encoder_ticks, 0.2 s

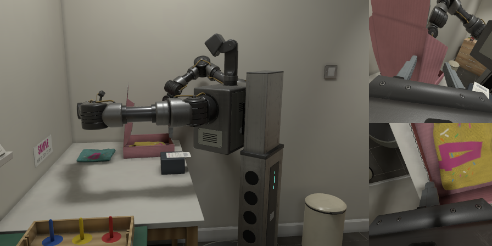R joints 117 13 -127 105 -54 18 -133, 512 -137 76, 0 0 -100, 74 67 0, 0. L joints 90 51 -94 88 -8 62 76, 562 167 267, -17 -98 -9, -98 18 -6, 63. Torso joints 597. Base. Camera -615 1251 534, 58 -79 -21, -80 -59 0
3383,2200,599,3243,1431,2255,531,0,3067,2624,983,3049,1958,2754,2912,63,597,0,0,2048

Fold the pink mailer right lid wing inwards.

3380,2199,597,3241,1432,2252,531,0,3068,2623,980,3049,1963,2752,2914,63,597,0,0,2048
